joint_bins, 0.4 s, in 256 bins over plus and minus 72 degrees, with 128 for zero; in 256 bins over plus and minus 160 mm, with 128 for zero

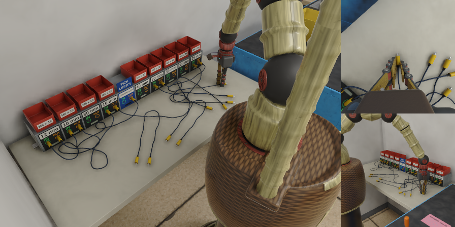R joints 54 48 34 67 0 30 81, 412 -521 19, 0 0 -100, -71 71 0, 11. Torso joints 422. Base. Camera -44 602 883, 43 -60 -68, -82 -57 -2

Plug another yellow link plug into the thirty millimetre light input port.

127 121 127 132 128 131 113 0 128 128 128 128
